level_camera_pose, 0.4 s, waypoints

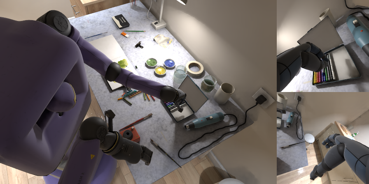R -9 627 168, 0 100 0, 96 0 -29, 83, tips 17 -11 104, 26 92 107, 7 92 107. L 220 858 501, 1 100 0, -70 1 -71, 0, tips 20 -37 105, 26 -45 106, 7 -45 106. Camera 1681, 1 83 55, 100 -1 0
R498657292500600500596500471083t500500500i500500500m500500500 L555715375501600500430501429000t500500500i500500500m500500500

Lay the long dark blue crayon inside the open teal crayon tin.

L562722368502600499435501424000t499487495i500509496m500504498
